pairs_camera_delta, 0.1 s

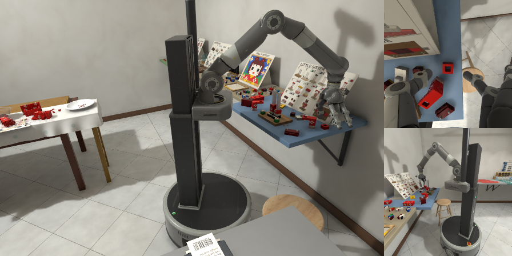R 727 -50 1299, 7 89 45, 21 43 -88, 73, tips 0 -49 176, 30 124 157, 0 47 178, -30 124 157. Base. Camera 1427, -7 -89 -45

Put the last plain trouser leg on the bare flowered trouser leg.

position x=+0 y=+1 z=+0 rotation rx=+0.0 ry=+0.0 rz=-0.1 grip=-1 thumb thumb_x=+0 thumb_y=+2 thumb_z=+0 index index_x=+0 index_y=+0 index_z=+0 middle middle_x=+0 middle_y=-2 middle_z=+0 ring ring_x=+0 ring_y=+0 ring_z=+0 | base forward=+0 left=+0 turn_left=+0.0
